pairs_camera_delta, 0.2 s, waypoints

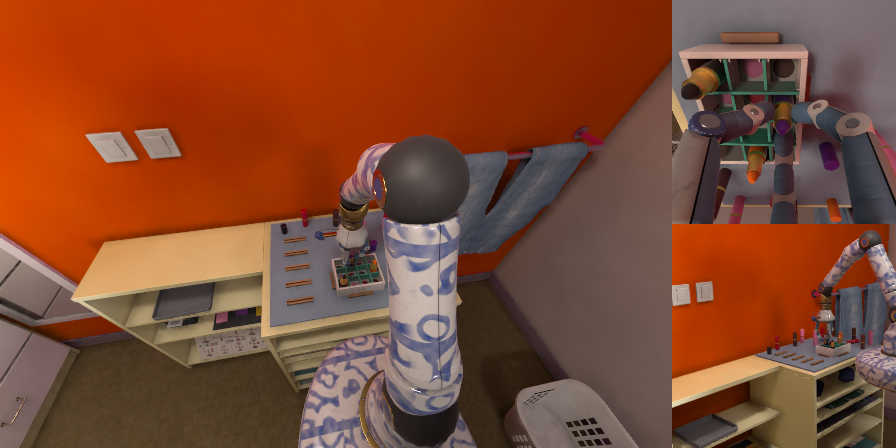R 43 101 768, 0 69 72, 35 -68 65, 19, tips 0 -18 147, 14 8 147, -17 9 146. Base. Camera 1551, 0 -68 -73

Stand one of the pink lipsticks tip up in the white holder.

position x=+4 y=-21 z=-11 rotation rx=+0.0 ry=+0.9 rz=+0.9 grip=+23 thumb thumb_x=+0 thumb_y=-11 thumb_z=+0 index index_x=+12 index_y=+7 index_z=+0 middle middle_x=-10 middle_y=+6 middle_z=+0 | base forward=+0 left=+0 turn_left=+0.0
